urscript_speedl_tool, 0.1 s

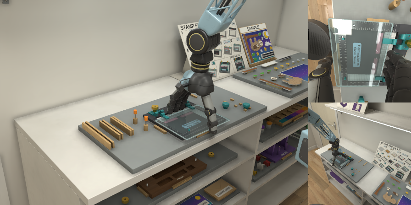R 153 532 1018, -3 100 4, -65 -5 76, 152, tips 0 -91 176, 30 87 178, 0 87 178, -30 87 179. Base. Camera 1439, 1 43 90, 100 -3 0

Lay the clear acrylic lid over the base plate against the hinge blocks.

speedl(in_tool([0.000, 0.000, 0.000, 0.00, 0.00, 0.00]), a=5)
rq_move(22)
set_thumb([0.000, 0.000, 0.000])
set_index([0.000, 0.000, 0.000])
set_middle([0.000, 0.000, 0.000])
set_ring([0.000, 0.000, 0.000])
set_base([0.000, 0.000, 0.00])
